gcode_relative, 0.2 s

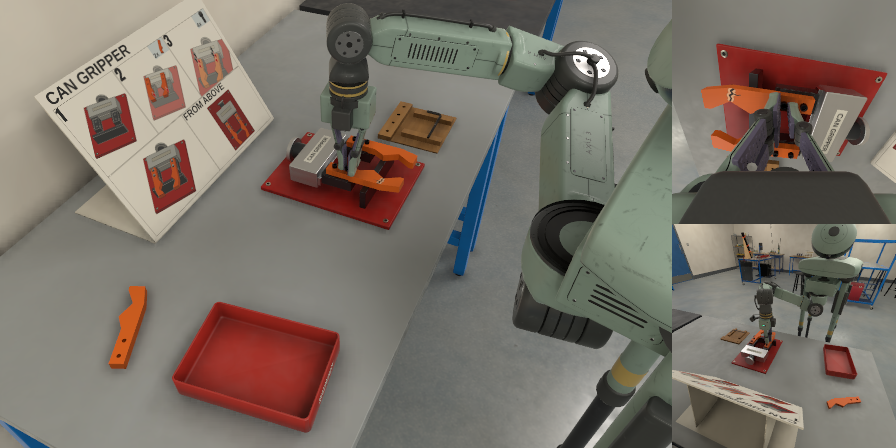R 662 -119 82, 0 0 -100, 93 36 0, 8. Base. Camera 185 507 712, 44 -55 -71, -79 -62 -2

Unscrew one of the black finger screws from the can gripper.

G91 G1 X-1.9 Y-0.2 Z0.0 A0.0 B0.0 C-17.6 S13.7
